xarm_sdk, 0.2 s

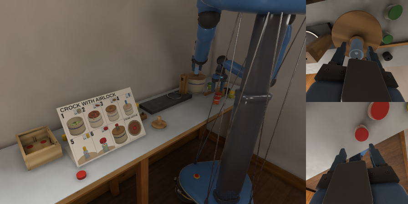R 315 -27 913, 0 0 -100, 17 -99 0, 67. L 608 40 985, 0 0 -100, 21 -98 0, 60. Base. Camera -969 665 1487, 88 -14 -45, -15 -99 1
right.set_servo_cartesian([314.9, -26.9, 912.7, -179.9, 0.1, 9.7])
right.set_gripper_position(604)
left.set_servo_cartesian([608.2, 39.5, 985.3, -179.9, 0.2, 12.1])
left.set_gripper_position(541)
base.move(0.0, 0.0, 0.0)

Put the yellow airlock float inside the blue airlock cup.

right.set_servo_cartesian([314.6, -26.7, 912.9, -179.9, 0.1, 9.6])
left.set_servo_cartesian([608.0, 39.7, 985.6, -179.9, 0.2, 12.1])
